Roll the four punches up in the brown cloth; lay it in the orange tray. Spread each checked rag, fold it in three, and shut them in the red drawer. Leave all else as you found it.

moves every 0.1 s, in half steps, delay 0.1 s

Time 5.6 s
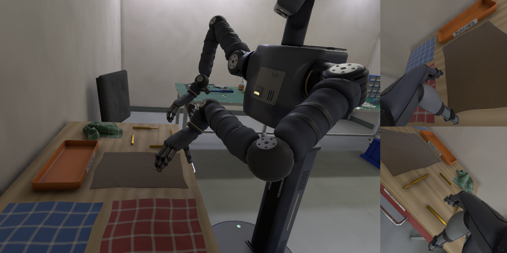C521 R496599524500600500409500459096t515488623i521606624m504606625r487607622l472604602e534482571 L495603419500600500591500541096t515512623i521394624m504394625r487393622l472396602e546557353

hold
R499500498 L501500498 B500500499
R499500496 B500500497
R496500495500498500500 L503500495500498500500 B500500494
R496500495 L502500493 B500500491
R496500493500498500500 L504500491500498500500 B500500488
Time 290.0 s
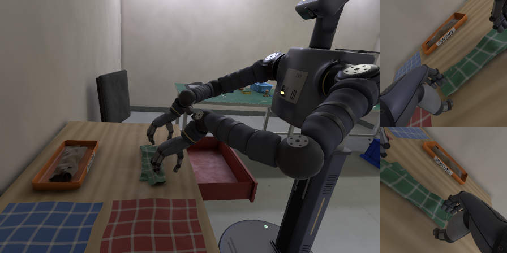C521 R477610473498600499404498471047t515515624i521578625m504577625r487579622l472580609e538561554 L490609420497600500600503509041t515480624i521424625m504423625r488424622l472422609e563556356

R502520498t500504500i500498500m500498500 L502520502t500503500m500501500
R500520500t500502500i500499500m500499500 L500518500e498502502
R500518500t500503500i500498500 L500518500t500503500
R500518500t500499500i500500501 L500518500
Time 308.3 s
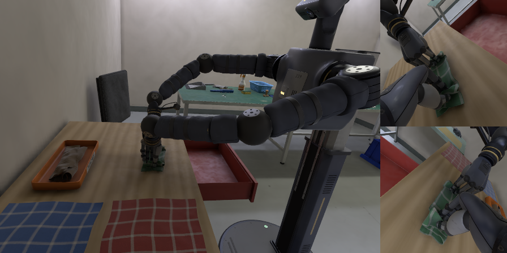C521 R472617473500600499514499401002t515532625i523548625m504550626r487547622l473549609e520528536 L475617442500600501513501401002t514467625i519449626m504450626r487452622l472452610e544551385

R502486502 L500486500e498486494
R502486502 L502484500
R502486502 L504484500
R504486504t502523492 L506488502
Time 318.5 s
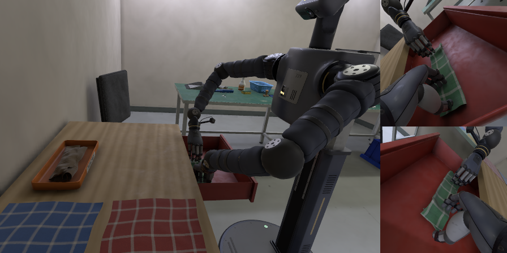C521 R521643511500600499516499401060t515509624i521584625m504584625r487584622l472587609e548540579 L529647456499600507516507402040t516480624i521426626m504425626r487425622l472423609e559563366

L502502494
R500496500
hold
hold
R502484500 L502482504t499511500i500492500m500492500r500492500l501495500
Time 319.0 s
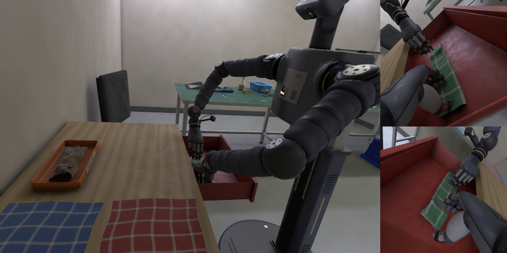C521 R521640511500600499516499401060t515509624i521584625m504584625r487584622l472587609e549538580 L529647455499600507516507402039t515480624i521426626m504425626r487425622l472423609e559562365

R504468500502500500500 L504460510498500500500t499522500i500484500m500484500r500486500l501487500
R506458502 L504448510t500527499i500477500m500481500r500483500l500482497
R504452504 L504442508i500480499m500480499r500481499l500484495
R500444504 L502434502498498500500r500485499l500490496
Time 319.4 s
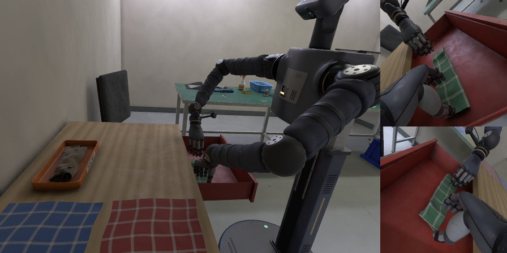C521 R522635511500600500516500401060t515509624i521584625m504584625r487584622l472587609e551535582 L529641456499600506516506401073t515499625i521410626m504411626r487412622l473410609e558559363

R498436504 L500426496498494500500t500502500
R494426508500502500500 L498416490498488500500i500498500m500497500l499494497e501458472
R492422510 L500412484498482500500l499496498e505458468
R492432510500502500500 L501424480498478500500e511468468
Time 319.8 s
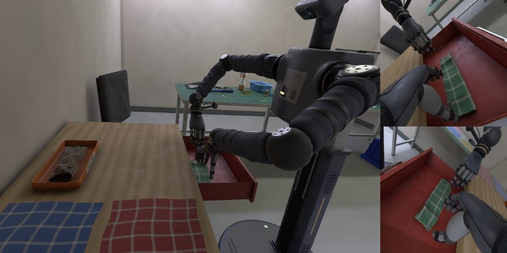C521 R521620512500600500515500401060t515509624i521584625m504584625r487584622l472587609e556528586 L529625455499600504521504402095t515509624i521398625m504398625r487397621l473401605e558552358

R494448508 L499442476498476498500
R494462506500502498500e508482506 L491456472498476498500
R494472506e506486504 L485466466498476498500
R492478504 L479472459498472498500
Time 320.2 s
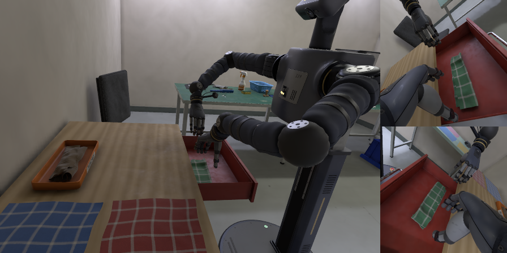C521 R519608514500600500514500401060t515509624i521584625m504584625r487584622l472587609e560524589 L529611450498600503538503407096t515508624i521397625m504397625r487397621l472399604e561546352

R494480504500502500500 L475474453498470498500
R496482504 L467478445498468500500
R496484504 L464480443498468500500
R496486504 L462484441498468498500
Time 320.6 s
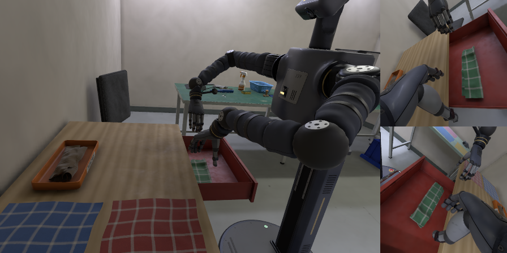C521 R518604515500600500513500401060t515509624i521584625m504584625r487584622l472587609e562523590 L524605441499600501555502416096t515508624i521397625m504397625r487397621l472399604e566544346

R496488504 L460486439498466498500
R498492502 L462492441500466500500
R498496500 L462496443500468500500
L462498443498468500500
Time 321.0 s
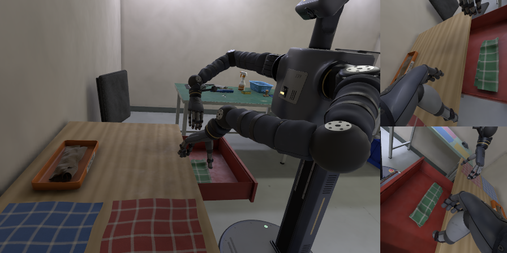C521 R517601516500600500513500401060t515509624i521584625m504584625r487584622l472587609e563522590 L515602427500600500576500435096t515508624i521397625m504397625r487397621l472399604e572542341

R500500500 L460500443498468500500
L458504441500466500500e510496492
L454508439500464500500e506494494
L452508439500464500500e502498498
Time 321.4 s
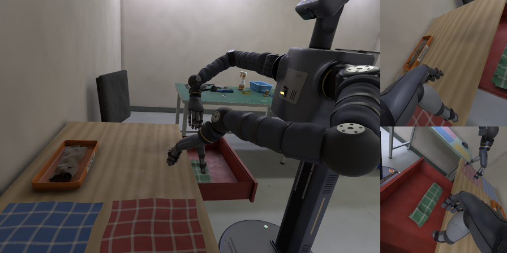C521 R517601516500600500513500401060t515509624i521584625m504584625r487584622l472587609e563522590 L507602416500600500588500453096t515508624i521397625m504397625r487397621l472399604e575541339

L452508439500464502500e502506500
L452510439500466502500
L454512443498468500500
L459514449498470500500
